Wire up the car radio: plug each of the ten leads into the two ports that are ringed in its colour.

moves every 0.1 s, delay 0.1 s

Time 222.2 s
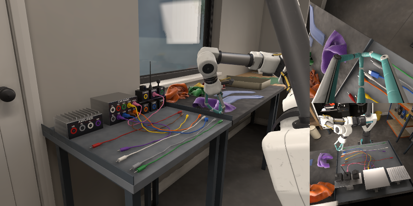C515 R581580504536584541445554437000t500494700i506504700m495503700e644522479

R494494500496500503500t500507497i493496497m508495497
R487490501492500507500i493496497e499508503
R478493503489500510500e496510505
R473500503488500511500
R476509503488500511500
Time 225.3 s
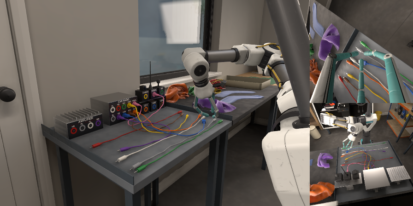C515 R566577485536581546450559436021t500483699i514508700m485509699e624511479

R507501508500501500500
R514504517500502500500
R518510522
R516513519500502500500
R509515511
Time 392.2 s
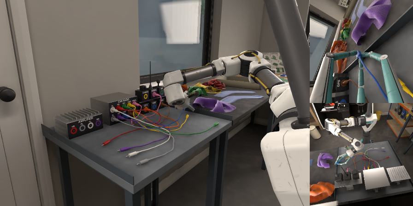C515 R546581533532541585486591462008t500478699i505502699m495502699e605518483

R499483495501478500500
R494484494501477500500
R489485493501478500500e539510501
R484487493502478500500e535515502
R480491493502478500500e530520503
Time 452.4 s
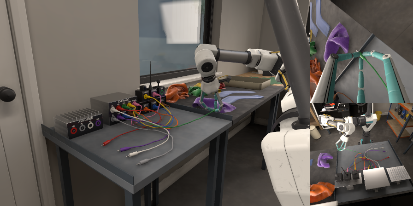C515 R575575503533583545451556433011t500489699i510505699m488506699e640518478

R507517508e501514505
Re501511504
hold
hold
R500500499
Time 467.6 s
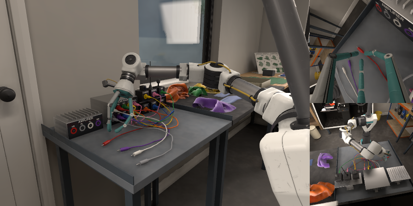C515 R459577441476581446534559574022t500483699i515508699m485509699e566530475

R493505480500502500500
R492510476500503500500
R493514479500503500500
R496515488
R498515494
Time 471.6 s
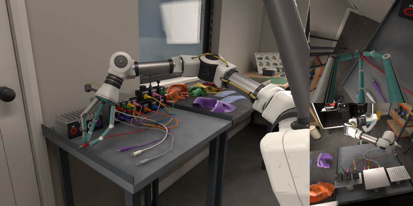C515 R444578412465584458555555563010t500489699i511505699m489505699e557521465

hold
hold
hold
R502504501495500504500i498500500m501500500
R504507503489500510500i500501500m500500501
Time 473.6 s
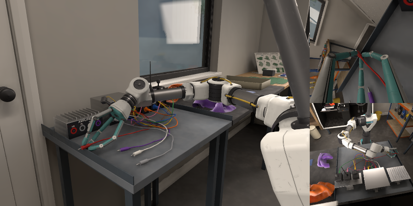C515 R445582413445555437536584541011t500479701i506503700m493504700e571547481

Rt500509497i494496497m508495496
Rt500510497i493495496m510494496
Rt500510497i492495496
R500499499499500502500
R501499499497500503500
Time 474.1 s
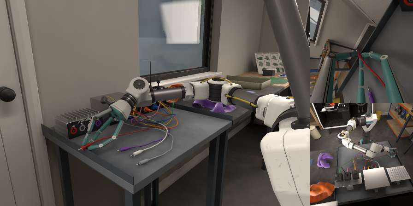C515 R444582413445554437536584540007t500481699i505503699m495503700e572547481

R501496500496500504500
R501493500496500503500
R500492499
R500495499499500501500
hold
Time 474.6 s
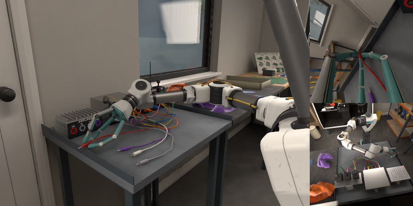C515 R445580413443549434532587537007t500482699i504503699m495503700e573551482

Rt500507498i493494497m509493496
hold
R500498498500501500500t500509498i491493496m511492495
R501496499499508500500t500514496i485490493m516489492
R501492499499515501500i484490492e516484506
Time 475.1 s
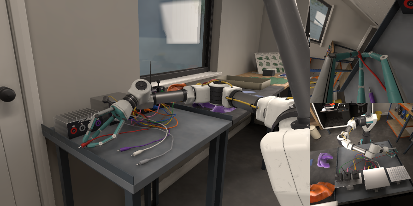C515 R444579414442549434533587536006t500482699i505503699m495503699e573551482

R501487501498520501500t500514495m517489492e520474506
R501484501498521501500e518465503
R499483504498522501500e514457498
R498483505498522502500e511446492
R496482507498522502500e507435484
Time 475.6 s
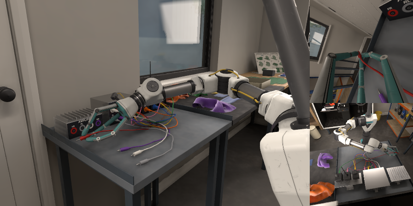C515 R443574416425546453540589522005t500483699i504502699m495503699e580538483

R495483509498522502500
R494486511498522501500
R493489513499522501500
R493493514499520501500
R492495512499518502500e483448449
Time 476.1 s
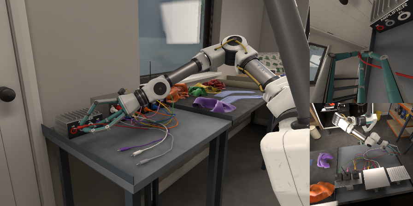C515 R440568423412542478542590506005t500483699i504502699m495503699e581504470

R492499513499517502500e486475470
R491505514500518502500e483492482
R491510515500521502500e479498485
R490515513500522502500e472500482
R490517510500523502500e466500475
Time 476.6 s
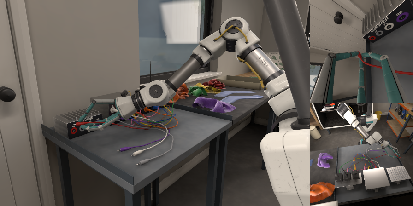C515 R436569431408539502539592493005t500483699i504502699m495503699e574490454

R491518508500523502500e463503473
R491518505500523503500e462507475
R492516503500523503500e461512476
R493515501501523503500e461516478
R494514501501520502500e466521487
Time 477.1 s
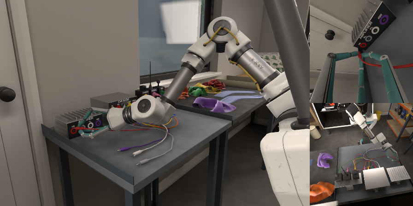C515 R431578436414536535530593480005t500483699i504502699m495503699e556491441

R494514501501516502500e472524496
R496509501500510501500e482520502
R498504500e491511502
hold
hold
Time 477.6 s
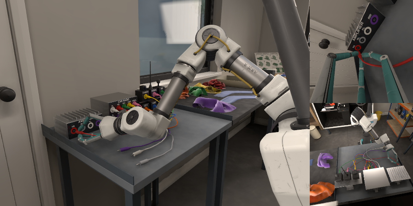C515 R430582438419535548526593476005t500483699i504502699m495503699e549497439

hold
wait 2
R499501502e498509508
R497502506e499513514
R495502508e499516517
R494501507e499516516
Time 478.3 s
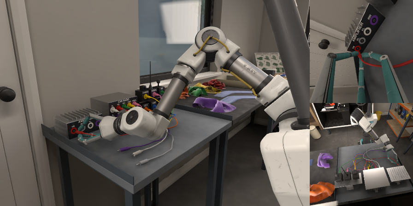C515 R429582440419535548526593476005t500483699i504502699m495503699e549500443

R494499505e498515513
R495499504e499515514
R495498503e499516514
R495499502e498516512
R494500501e497514509
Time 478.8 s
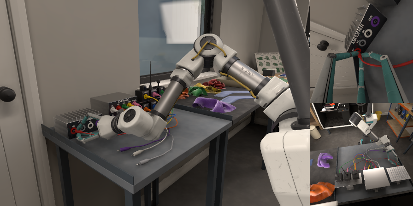C515 R427583442419535548526593476005t500483699i504503699m495503699e549505448

R493500500e496515509
R492501500e495517509
R491502502e496518510
hold
hold
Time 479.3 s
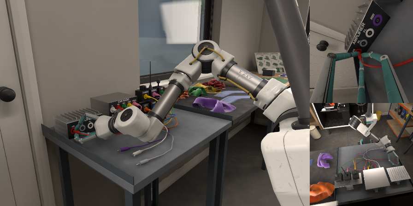C515 R425583442419535548526594476005t500484698i504503699m495504700e549510451

hold
R497501500500500500500
hold
hold
hold
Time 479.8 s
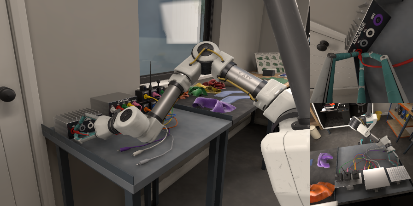C515 R424582442419534548525594476005t500485698i504503699m496504700e548511451

hold
hold
hold
hold
hold
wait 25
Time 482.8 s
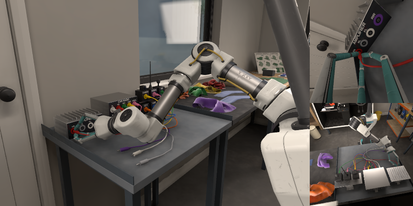C515 R424582442419534548525594476005t500485698i504503699m496504700e548511451

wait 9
R496501502t500514496i481488490m520487489e498508504
R494502503t500520493i474484485m527483484e499513508
R493502505t500521493i473483485m528482484e498517510
R493502506i473483485e499516510
R493502506m528481484e500512508
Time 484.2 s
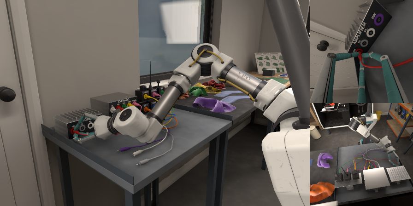C515 R424582443419534548525594476004t500486697i504504699m496505699e548513453

hold
hold
hold
R498500501t500517495i476484487m525482486e500505503
R501498498t500509499i490492494m511490493e502505505
R501496497498500497500t500500502i505501499m495499498e503506507
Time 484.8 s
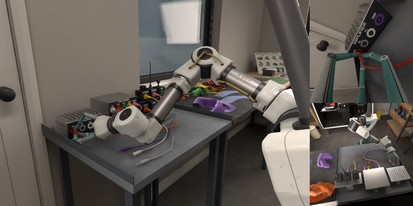C515 R424582443419534548525594476004t500487696i504504699m496506700e548515455

R501495497497500495500t500497503i511504501m489503500e504503506
R504496494t500497502i511504501m488503500e504500504
R508497490i509503501m490503501e502500502
R511500489i502501500m498501500
R510503490
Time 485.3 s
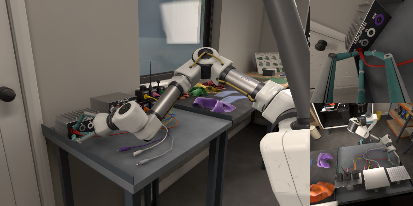C515 R425581441421539547529592474022t500483700i515508700m484509699e550516456

Rm502499500
Ri499500500
hold
Rt500503500i498499500m502499500
Rt500505500i496498500m504498500
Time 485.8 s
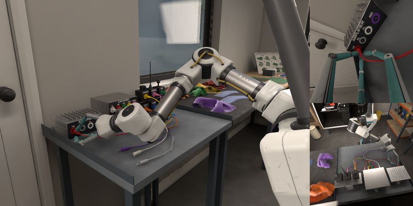C515 R427582439421539547529592474022t500483700i515508699m485509699e550516457

Rt500506500i496498500
Rt500501500i496498500m504498500
Ri496498500m504498500
Ri496498500m504498500
Ri496498500m504498500
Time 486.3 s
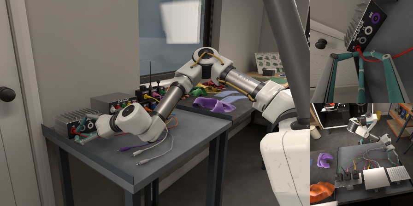C515 R427582439421539547529592474011t500485700i509505700m491505699e550516457

Ri499500500m504498500
Rm504498500
Rm504498500
Rm504497500
Rt500505498i495497498m503498498
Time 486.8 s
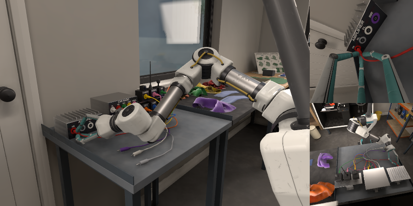C515 R427582439421539547530592474007t500485700i509505700m496503700e550516457

Rt500510496i489493495m509494495
Rt500514495i483490493m515491492
Rt500513496
R501499499i484490493
Rt500512496i487489493m514492493
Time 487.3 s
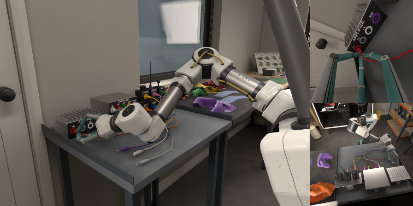C515 R427582439420539547529592474000t500489698i503505699m499500698e550516457

R499499502t500514495i485488492m516492492
R497499504t500516495i483487491m518491491
R496499506t500516494i482486490m519491490
R495500507
R494500509
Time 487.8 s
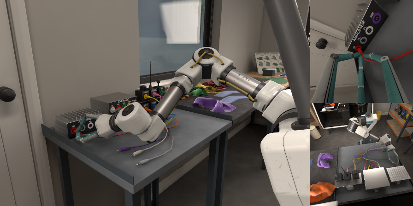C515 R427582439420539546530592474000t500491697i500507698m499499697e550516457

R494500510m519491491
R494500512t500494503i502494502m496504503
R494500513t500494502
R494500513i501493502
Rt500501500i502493500m503503500
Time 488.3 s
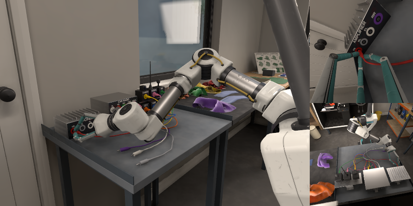C515 R424583442421539546530592474008t500483700i502506701m493502701e550517458

Rt500511497i491490495m512495495
R500498501t500517494i483485489m521490490
Rt500521492i478482486m526487487
Rt500520493i479483488
R500499499t500515495i488487491m518492491
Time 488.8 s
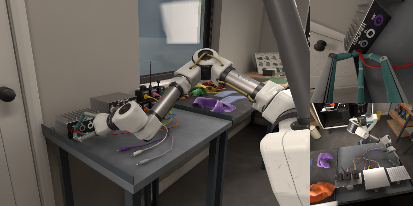C515 R424582443420539547529592474006t500485699i500506700m493502700e550517458

R500499498t500505499i503496497m504500497
R501499499t500499500i513502499m494506499
R502498499t500498500i514502500m492506500
R506498496t500498500i513502501m491506500
R509499492i505501501m496502501
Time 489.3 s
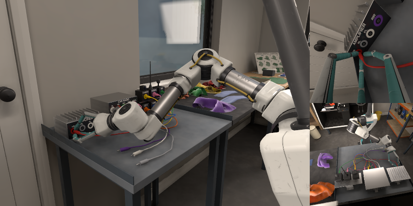C515 R425582443421539547529592474021t500483699i515508699m486508699e551517458

R510501489i500500501
R509502490i498500500m501499500
R506501493t500501500
hold
hold
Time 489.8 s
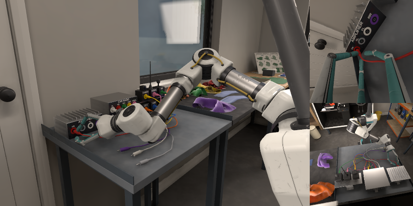C515 R428583440421539547529592474022t500482699i515508699m485508699e551517458

Rt500499500i498499500m502499500
Ri496498500m504498500
Ri496498500
Ri496498500m504498500
Ri496498500m504498500
R500499499i496498500m504498500
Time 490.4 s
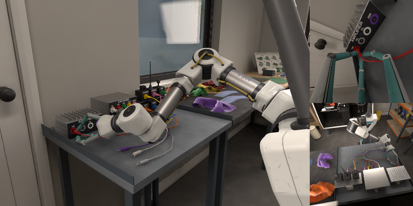C515 R428583440421539547530592474015t500481699i510506699m490506699e551516458

Ri496498500m504498500
Ri496498500m504498500
Ri496498500m504498500
Ri496498500m504498500
Ri495497500m504497500
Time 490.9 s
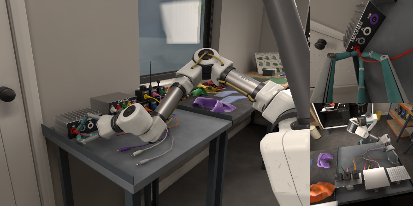C515 R428583440421539547530592474007t500481699i505503700m496503700e551516458

Ri499499500m504497500
Rt500504499i494497498m505497498
Rt500512497i485492493m514492493
Rt500518494i478488488m521488488
Rt500519493i476487487m523487487
Rt500518494
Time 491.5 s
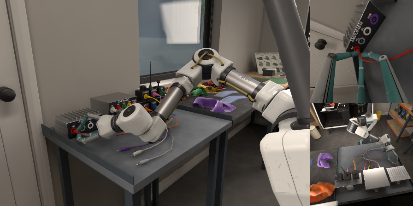C515 R428583440421539547529592474003t500484699i504501700m497501700e551516458

R499499498
R497499498499500499500
R496498499t500514496m523488488
R495499502
R494500504
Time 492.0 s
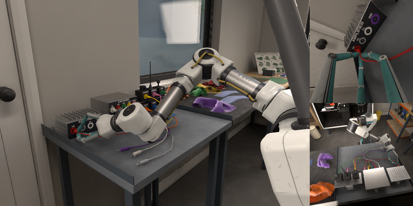C515 R428582439421539547529592474001t500487697i503501700m496500700e551516457

R493501506
R493501508
R492502510e498503500
R491502512
R490502512
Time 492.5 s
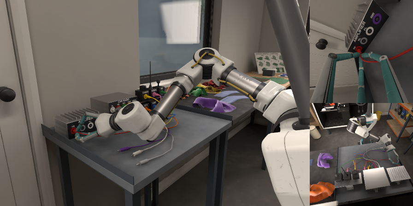C515 R427582440420539546530592474001t500489696i503503700m496502700e551516457

hold
R493501509
hold
hold
R498501504
R501500499
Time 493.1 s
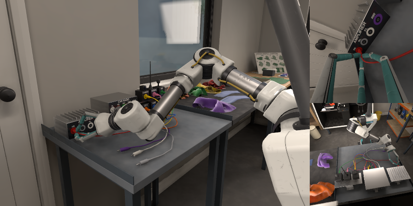C515 R426582441420539546530592474001t500491695i503506700m495504700e551516457

R502500498
R502499497
R502498498
hold
hold
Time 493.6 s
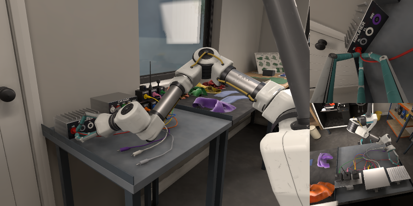C515 R427582440421539547530592473001t500489697i503503700m495502700e551516457

hold
Rt500508498i485490491m517491491
Rt500500501i500498497m502500497
Rt500495502i510504499m491506499
Rt500494503i513505501m489507500
Rt500494502i513505501m489506500
Rt500498501i505502501m496502501
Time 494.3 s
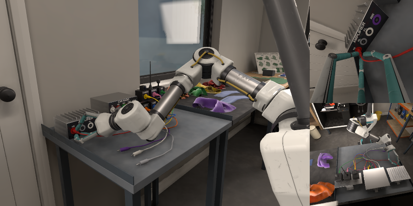C515 R427582440421539547530592473018t500484699i513508699m487508699e551516457

Ri500501500
Ri498500500m501499500
R500496498
R501492497
R501492497
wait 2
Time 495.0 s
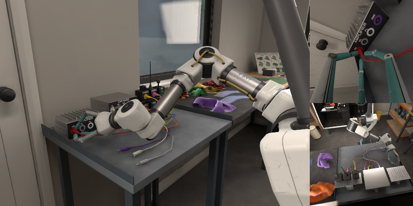C515 R427580440421540546530592473021t500483700i515509700m485508699e551514457

hold
hold
R501486498
R504473496
R510458490e514474495
